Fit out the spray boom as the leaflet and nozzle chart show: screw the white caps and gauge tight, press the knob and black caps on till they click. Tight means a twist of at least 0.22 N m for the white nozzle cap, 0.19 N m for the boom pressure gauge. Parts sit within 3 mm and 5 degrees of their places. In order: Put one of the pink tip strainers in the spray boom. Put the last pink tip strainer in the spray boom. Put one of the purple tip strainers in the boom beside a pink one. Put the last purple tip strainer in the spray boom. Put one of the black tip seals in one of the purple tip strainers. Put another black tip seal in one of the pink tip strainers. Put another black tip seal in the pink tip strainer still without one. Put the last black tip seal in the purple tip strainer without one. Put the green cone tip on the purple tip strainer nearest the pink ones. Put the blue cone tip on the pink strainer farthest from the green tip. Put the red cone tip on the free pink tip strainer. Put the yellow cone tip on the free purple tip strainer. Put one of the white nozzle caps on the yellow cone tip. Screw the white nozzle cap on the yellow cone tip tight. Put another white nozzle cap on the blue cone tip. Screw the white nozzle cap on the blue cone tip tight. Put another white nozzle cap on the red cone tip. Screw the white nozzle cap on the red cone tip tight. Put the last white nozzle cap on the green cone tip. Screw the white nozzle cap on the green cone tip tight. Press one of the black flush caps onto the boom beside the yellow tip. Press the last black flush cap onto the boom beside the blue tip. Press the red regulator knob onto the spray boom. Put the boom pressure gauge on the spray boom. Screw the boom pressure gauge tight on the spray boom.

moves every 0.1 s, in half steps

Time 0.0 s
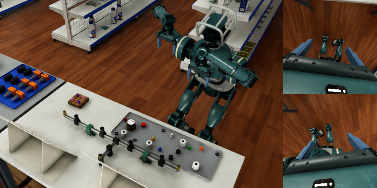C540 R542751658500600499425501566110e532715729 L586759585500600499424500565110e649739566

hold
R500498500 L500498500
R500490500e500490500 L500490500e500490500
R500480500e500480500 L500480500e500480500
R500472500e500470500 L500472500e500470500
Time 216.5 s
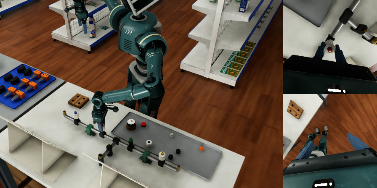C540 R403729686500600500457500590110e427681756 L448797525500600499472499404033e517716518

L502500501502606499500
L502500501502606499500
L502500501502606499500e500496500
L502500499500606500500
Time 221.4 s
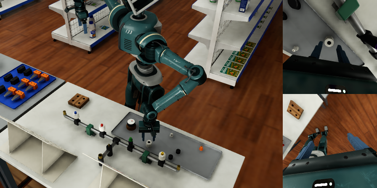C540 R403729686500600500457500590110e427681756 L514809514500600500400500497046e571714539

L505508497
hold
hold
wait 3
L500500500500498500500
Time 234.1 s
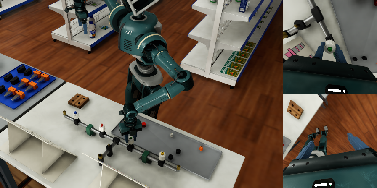C540 R403729686500600500457500590110e427681756 L489796501500600499597500526033e554712526

L501502502499614498500
L501502502500614500500
L501502502500612500500
L501502502499612498500
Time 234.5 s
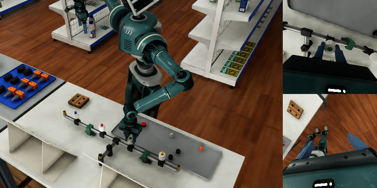C540 R403729686500600500457500590110e427681756 L489796501500600500584500446033e553712526

L501502502500614500500
L501502502500614500500
L501502502500614500500
L501502502500612500500
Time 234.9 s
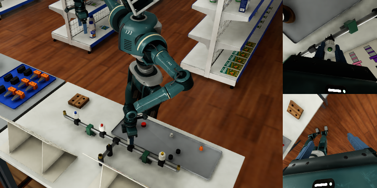C540 R403729686500600500457500590110e427681756 L489796501500600500517500401033e553712526

L501502502500612500500
Re498500501 L501502502500612500500e502506501
L501502502500612500500
L501502502500614500500
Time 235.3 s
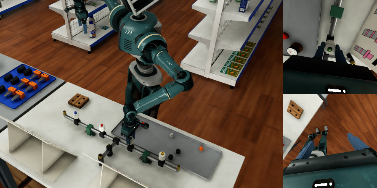C540 R403729686500600500457500590110e427681756 L489796501500600500440500420033e553713526

L501502502500614500500
L501502502500612500500
L501502502500612500500
L501502502500612500500
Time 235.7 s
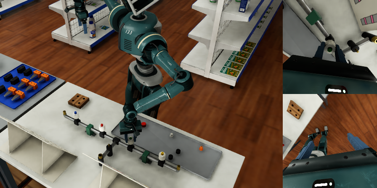C540 R403729686500600500457500590110e427681756 L489796501500600500400500492033e553712526

L501502502500612500500
L501502502500612500500
L501502502500612500500
L501502502500604500500
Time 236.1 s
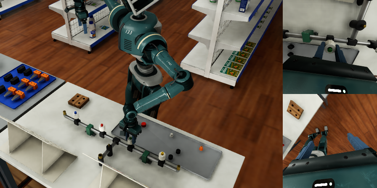C540 R403729686500600500457500590110e427681756 L489796501500600499426501568033e553712526

L501502502500566500500
L501502502500524500514
L501502502500504500509
L500500500
